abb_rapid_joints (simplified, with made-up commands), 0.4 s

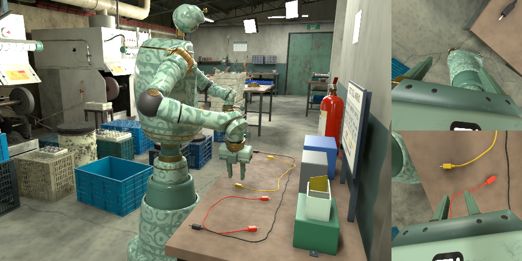R joints -39 60 25 113 96 -83 -35, 271 -458 86, 10 21 -97, 90 -44 0, 36. L joints 50 47 -78 125 88 -109 110, 321 177 97, 0 0 -100, 0 -100 0, 110. Torso joints 365. Base. Camera 89 -1508 510, 3 97 -23, 100 -3 0
T_ROB_R: MoveAbsJ [-39.3,59.7,24.7,112.9,96.5,-83.1,-34.9], v10, fine, tool0;
T_ROB_R: g_MoveTo 35.8;
T_ROB_L: MoveAbsJ [50.4,46.8,-77.5,125.3,87.9,-108.9,110.2], v10, fine, tool0;
T_ROB_L: g_MoveTo 110.0;
Set_torso [364.7];
Set_base [0.0,0.0,0.0];

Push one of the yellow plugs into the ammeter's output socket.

T_ROB_R: MoveAbsJ [-33.1,62.6,17.6,109.2,102.9,-84.1,-51.4], v80, fine, tool0;
T_ROB_L: MoveAbsJ [50.4,46.8,-77.5,125.3,87.9,-108.8,110.1], v10, fine, tool0;
